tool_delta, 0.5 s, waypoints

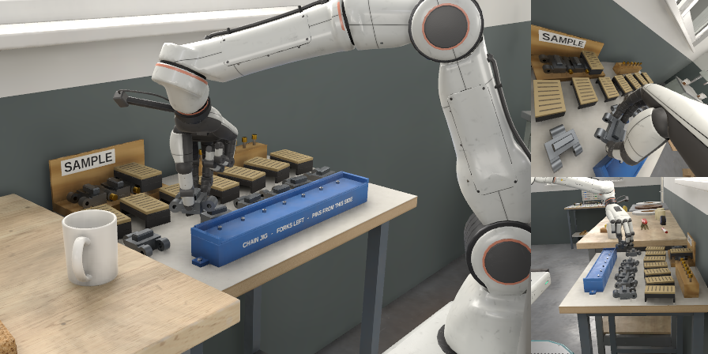R -128 437 1213, 1 100 0, 15 0 99, 54, tips 22 28 177, 34 104 178, 9 104 178, -14 60 80, -31 59 72. Base. Camera 538, 1 32 95, 100 -2 0

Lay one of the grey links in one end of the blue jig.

R456469480500500429485t502525495i499487498m500488497r500500500l501500500 B500500500
